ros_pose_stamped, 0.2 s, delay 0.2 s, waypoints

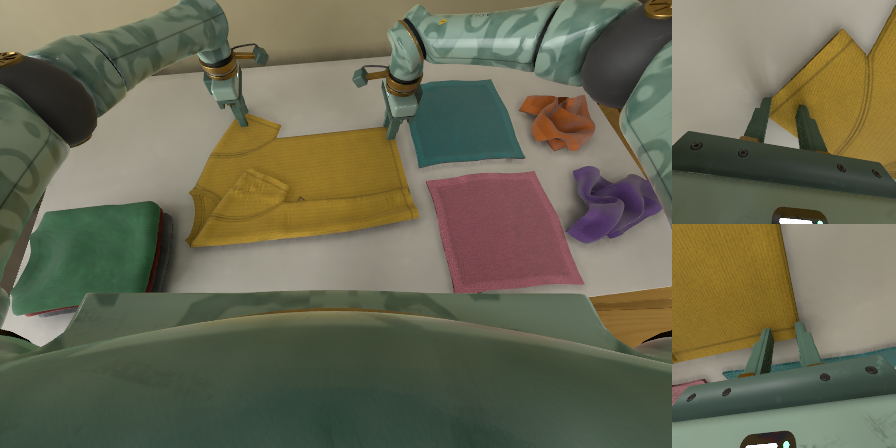R 589 -131 798, 0 0 -100, 99 12 0, 29. L 632 237 796, -1 0 -100, -99 -13 1, 33. Base. Head 0 69. Camera 146 0 1289, 36 0 -93, 0 -100 0
right_pose: {position: {x: 0.5892, y: -0.1314, z: 0.7975}, orientation: {x: 0.662, y: 0.749, z: -0.001, w: 0.002}}
right_gripper: {position: 0.0290}
left_pose: {position: {x: 0.6323, y: 0.2369, z: 0.7958}, orientation: {x: 0.753, y: -0.658, z: -0.005, w: 0.005}}
left_gripper: {position: 0.0330}
base: {forward: 0.0000, left: 0.0000, turn_left: 0.000}
head: {pan: 0.002, tilt: 1.200}

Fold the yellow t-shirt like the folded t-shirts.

right_pose: {position: {x: 0.5895, y: -0.1311, z: 0.7954}, orientation: {x: 0.659, y: 0.753, z: -0.003, w: -0.001}}
left_pose: {position: {x: 0.6330, y: 0.2377, z: 0.7938}, orientation: {x: 0.750, y: -0.662, z: -0.004, w: 0.005}}
base: {forward: 0.0002, left: 0.0001, turn_left: 0.000}
head: {pan: -0.002, tilt: 1.195}
